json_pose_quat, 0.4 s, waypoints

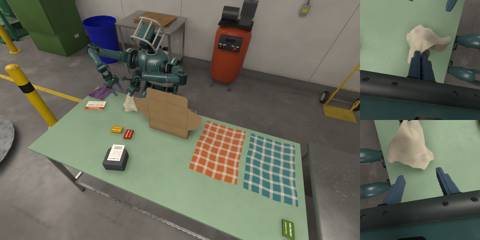R 451 -84 970, 0 43 -90, 100 -1 -1, 64. L 450 30 979, 0 -41 -91, -100 1 0, 3. Base. Camera 1314 737 1857, -64 -23 -74, -36 93 2
{"right": {"position": [0.451, -0.084, 0.970], "rotation": [0.157, -0.692, -0.687, -0.153], "gripper": 0.064}, "left": {"position": [0.450, 0.030, 0.979], "rotation": [0.149, 0.689, -0.693, 0.149], "gripper": 0.003}, "base": [0.000, 0.000, 0.000]}

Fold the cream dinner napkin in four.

{"right": {"position": [0.449, -0.108, 0.969], "rotation": [0.186, -0.685, -0.681, -0.183]}, "left": {"position": [0.451, 0.032, 0.979], "rotation": [0.182, 0.682, -0.685, 0.179]}}
